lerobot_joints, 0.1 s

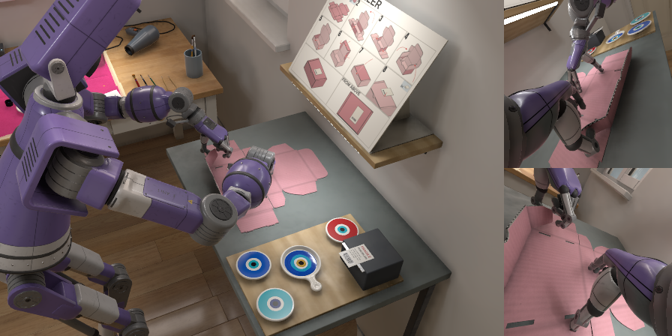R joints 78 26 -71 75 67 -45 -13, 572 -21 815, 3 2 -100, 58 82 3, 96, tips 15 -12 123, 21 103 125, 4 105 125, -12 103 122. L joints 43 37 -28 103 58 -60 -23, 494 133 837, 8 -9 -99, -63 77 -12, 27, tips 16 -17 107, 16 -75 108, 6 -43 75, -10 -40 66. Torso joints 451. Base. Camera 45 -1029 1891, 33 67 -66, 90 -45 0
{"right_j1.pos": 78.2, "right_j2.pos": 25.8, "right_j3.pos": -71.1, "right_j4.pos": 74.6, "right_j5.pos": 66.8, "right_j6.pos": -45.2, "right_j7.pos": -13.2, "right_grip.pos": 100, "right_thumb_x.pos": 15.3, "right_thumb_y.pos": -12.0, "right_thumb_z.pos": 122.7, "right_index_x.pos": 20.8, "right_index_y.pos": 103.0, "right_index_z.pos": 125.1, "right_middle_x.pos": 4.1, "right_middle_y.pos": 104.8, "right_middle_z.pos": 124.7, "right_ring_x.pos": -12.3, "right_ring_y.pos": 103.0, "right_ring_z.pos": 121.7, "left_j1.pos": 43.3, "left_j2.pos": 37.2, "left_j3.pos": -28.1, "left_j4.pos": 102.7, "left_j5.pos": 58.4, "left_j6.pos": -59.9, "left_j7.pos": -23.3, "left_grip.pos": 28, "left_thumb_x.pos": 16.2, "left_thumb_y.pos": -17.4, "left_thumb_z.pos": 106.5, "left_index_x.pos": 16.3, "left_index_y.pos": -74.8, "left_index_z.pos": 107.6, "left_middle_x.pos": 6.4, "left_middle_y.pos": -43.2, "left_middle_z.pos": 74.6, "left_ring_x.pos": -9.8, "left_ring_y.pos": -40.5, "left_ring_z.pos": 66.0, "t1.pos": 450.7, "forward.pos": 0.0, "left.pos": 0.0, "turn_left.pos": 0.0}

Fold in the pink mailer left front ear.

{"right_j1.pos": 77.7, "right_j2.pos": 25.1, "right_j3.pos": -71.8, "right_j4.pos": 72.3, "right_j5.pos": 67.7, "right_j6.pos": -45.4, "right_j7.pos": -14.9, "right_grip.pos": 89, "right_thumb_x.pos": 13.1, "right_thumb_y.pos": -4.2, "right_thumb_z.pos": 124.0, "right_index_x.pos": 20.6, "right_index_y.pos": 102.2, "right_index_z.pos": 125.1, "right_middle_x.pos": 5.1, "right_middle_y.pos": 83.4, "right_middle_z.pos": 126.7, "right_ring_x.pos": -12.3, "right_ring_y.pos": 102.9, "right_ring_z.pos": 121.6, "left_j1.pos": 49.0, "left_j2.pos": 35.2, "left_j3.pos": -31.4, "left_j4.pos": 97.5, "left_j5.pos": 65.9, "left_j6.pos": -63.0, "left_j7.pos": -34.0, "left_grip.pos": 29, "left_thumb_x.pos": 15.2, "left_thumb_y.pos": -16.7, "left_thumb_z.pos": 106.0, "left_index_x.pos": 16.1, "left_index_y.pos": -76.0, "left_index_z.pos": 107.6, "left_middle_x.pos": 6.4, "left_middle_y.pos": -43.2, "left_middle_z.pos": 74.8, "left_ring_x.pos": -9.8, "left_ring_y.pos": -40.6, "left_ring_z.pos": 66.1, "t1.pos": 450.0, "forward.pos": -0.1, "left.pos": 0.2, "turn_left.pos": 0.0}
